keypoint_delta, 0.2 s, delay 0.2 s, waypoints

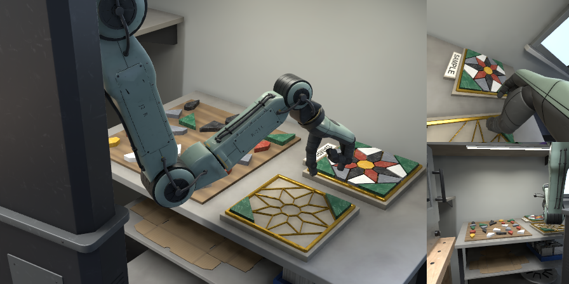R 294 725 1232, 0 100 0, 95 0 31, 36, tips 19 18 149, 19 94 150, 8 52 90, -14 49 80. Base. Camera 821, 0 47 88, 100 -1 0

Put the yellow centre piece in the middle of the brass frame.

R462500592504500484496500521t500500500i500500500m500500499r500500500 B500500500
